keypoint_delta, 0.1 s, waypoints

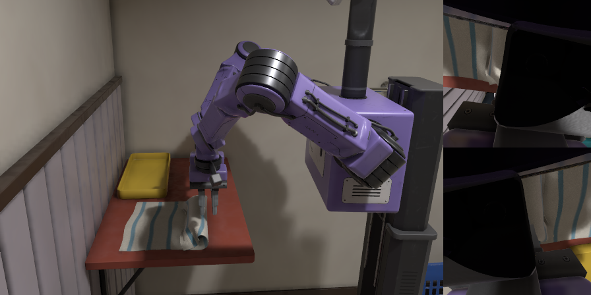R -38 495 1063, 1 100 -8, -100 0 -5, 22. L -32 494 971, 0 100 8, 100 0 6, 22. Base. Camera 1356, 0 31 95, 100 -1 0

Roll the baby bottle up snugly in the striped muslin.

R509504501500499499500499499 L508504500501499500501500500
